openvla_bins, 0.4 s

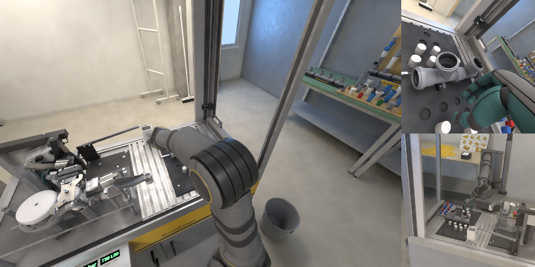R -80 96 714, 0 76 65, 56 -54 63, 25, tips 13 21 104, 18 58 105, 3 58 105. Base. Camera 619, 0 -76 -65

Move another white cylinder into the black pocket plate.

130 152 136 128 129 130 81 128 128 128 128 128 128 128 128 128 128 128 128
